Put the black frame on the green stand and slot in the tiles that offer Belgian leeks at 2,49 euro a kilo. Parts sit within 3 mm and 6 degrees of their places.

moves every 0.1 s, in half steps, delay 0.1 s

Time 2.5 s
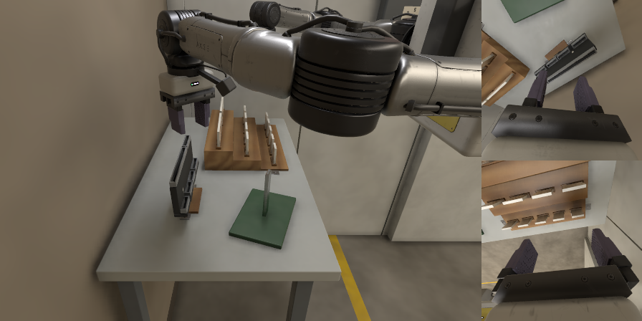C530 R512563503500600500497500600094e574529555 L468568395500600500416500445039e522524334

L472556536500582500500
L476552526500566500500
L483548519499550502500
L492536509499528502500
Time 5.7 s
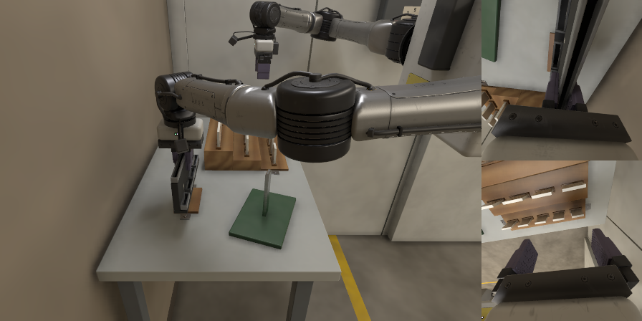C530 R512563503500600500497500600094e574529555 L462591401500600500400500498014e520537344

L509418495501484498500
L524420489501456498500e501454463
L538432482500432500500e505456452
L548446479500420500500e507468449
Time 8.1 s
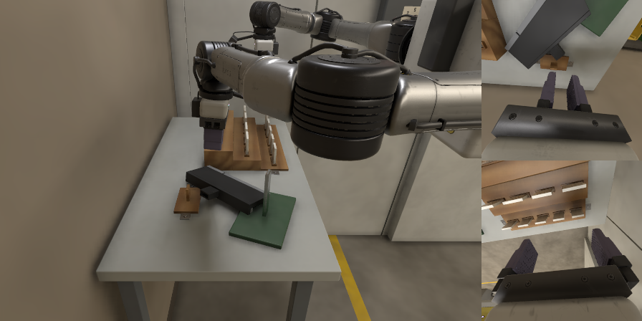C530 R512563503500600500497500600094e574530555 L480582399492600495512496401032e522530330

L499566513496424514500
L495566507497428512500
L492564503497434512500
L491558500498446510500
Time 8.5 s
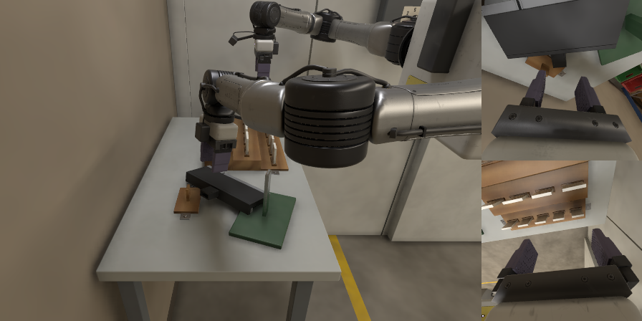C530 R512563503500600500497500600094e574530555 L479596401488598486562497422052e521537336

L492548499499460506500
L494534498498478504500
L497522497
hold
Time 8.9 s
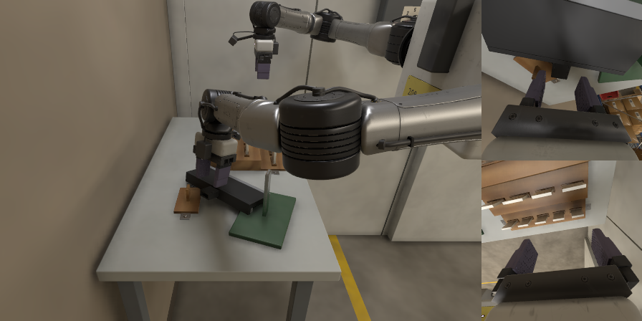C530 R512563503500600500497500600094e574530555 L478604400487598482576498435052e521542338

L498502499
hold
hold
hold
L496514498499500497496
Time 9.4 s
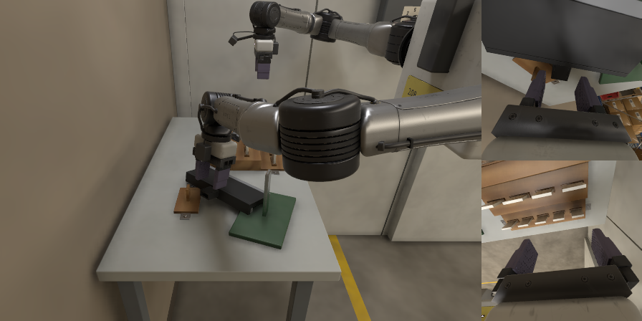C530 R512563503500600500497500600094e574530555 L478605400487598483576498435052e521542338

L493530497498500495500
L493538495e502516510
L496536494e502512505
L496530494
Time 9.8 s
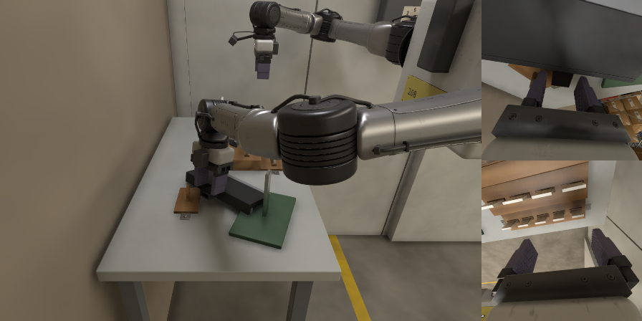C530 R512563503500600500497500600094e574530555 L476611400490598482576496435048e522545340

L498522495
L499510497
hold
hold
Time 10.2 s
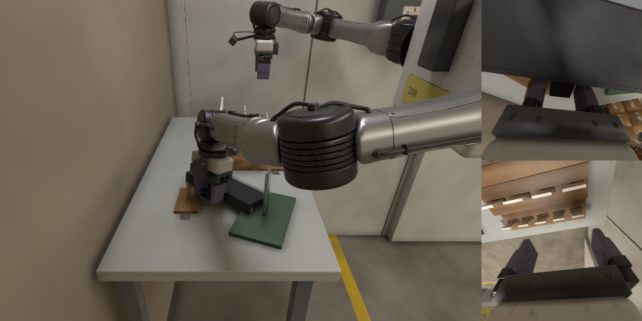C530 R512563503500600500497500600094e574530555 L476615399490598482576496435048e522547340

hold
L500500500500500500460
L500500500500500500460
L500500500500500500460
hold
L500500500500500500460
L500500500500500500465
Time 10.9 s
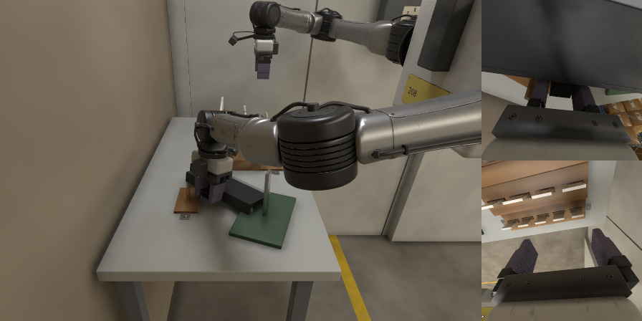C530 R512563503500600500497500600094e574530555 L476615399490598482576496435033e522547340

hold
hold
L500494500
L497482497
L493464495
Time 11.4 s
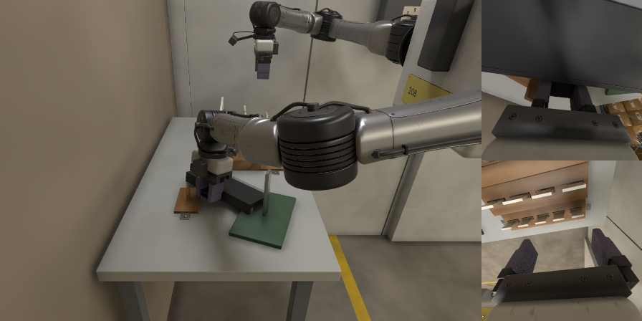C530 R512563503500600500497500600094e574530555 L476614399489598482576496435033e522546340

L492450494
L493442495
L494440493
L496452494
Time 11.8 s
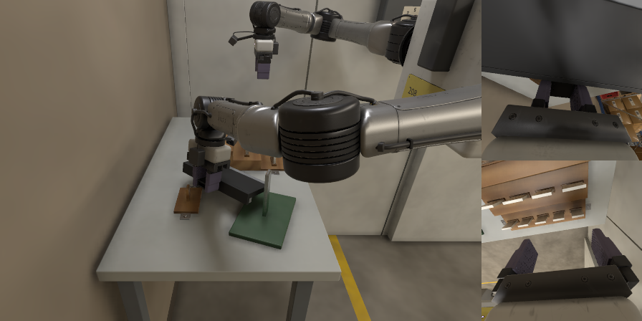C530 R512563503500600500497500600094e574530555 L475603397489598482576496435033e521540337

L495468496
L496482498
Le501490498
hold
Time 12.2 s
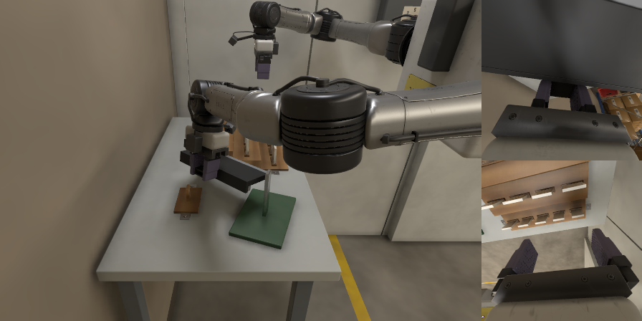C530 R512563503500600500497500600094e574529555 L474597397489598482576496435033e521538337

L500498500
hold
hold
hold
L500480500
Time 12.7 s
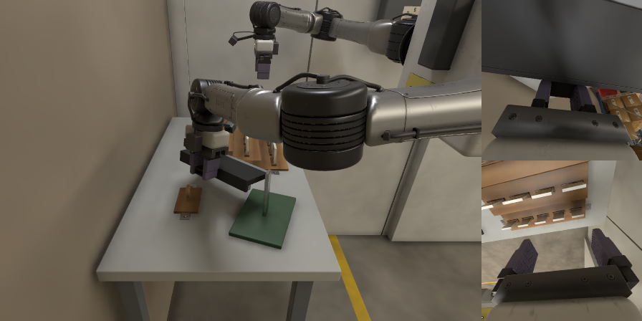C530 R512564503500600500497500600094e574529555 L474597396489598482576496435033e521537337

L500462500502500501500
L500456504508496501500
L505460509516490503500
L510464513525482507500
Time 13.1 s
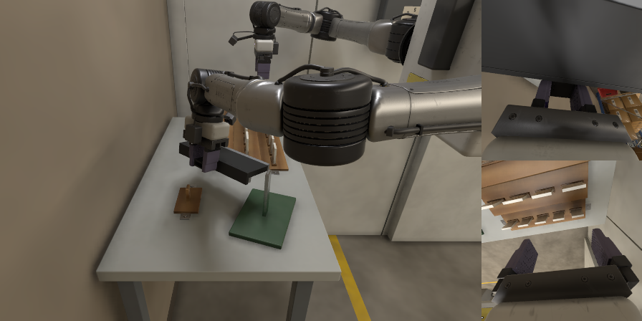C530 R512563503500600500497500600094e574529555 L474589397489598485577499436033e521534334

L512468514531476509500e507494457
Re500502500 L515474511535476509500
L517478507537476510500
L517480505537474510500
